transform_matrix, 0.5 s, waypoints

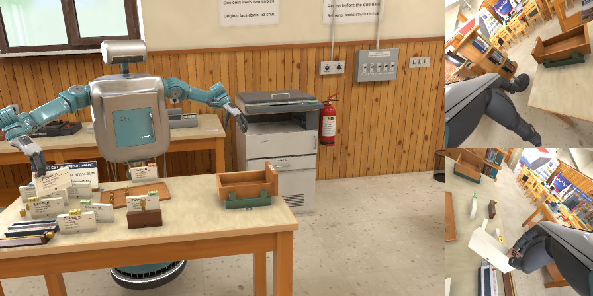R 570 -401 232, -4 7 -100, 87 50 0, 13, tips 15 32 124, 21 59 125, 4 60 124. L 345 470 220, 0 0 -100, -85 -52 0, 96, tips 15 12 123, 21 -106 124, 4 -106 125. Base. Camera 1847 -205 631, -89 36 -30, 39 92 -5
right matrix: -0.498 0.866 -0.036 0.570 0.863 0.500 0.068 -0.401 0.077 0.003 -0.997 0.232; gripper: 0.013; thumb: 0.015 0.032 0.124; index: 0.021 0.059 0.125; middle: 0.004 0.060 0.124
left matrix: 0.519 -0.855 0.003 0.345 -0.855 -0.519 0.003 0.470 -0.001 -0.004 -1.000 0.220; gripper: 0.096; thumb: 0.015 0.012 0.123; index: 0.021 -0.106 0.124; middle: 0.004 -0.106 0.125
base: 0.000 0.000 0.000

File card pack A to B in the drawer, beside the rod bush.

right matrix: -0.497 0.867 -0.038 0.570 0.864 0.498 0.069 -0.401 0.079 0.002 -0.997 0.232; gripper: 0.000; thumb: 0.017 0.052 0.117; index: 0.020 0.047 0.120; middle: 0.005 0.055 0.123
base: 0.016 0.028 0.079
